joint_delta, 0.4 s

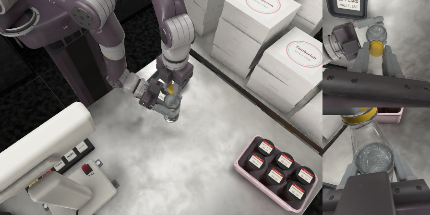R joints -23 61 38 84 0 -72 -1, 535 6 116, 86 35 -38, 38 -92 1, 63. L joints -22 49 10 73 1 48 -69, 524 1 233, -1 -1 -100, 100 0 -1, 29. Torso joints 906. Camera 759 -304 811, -33 35 -88, 74 67 -1

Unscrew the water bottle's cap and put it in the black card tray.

R502500500500496501505491 L499493507501496496999471
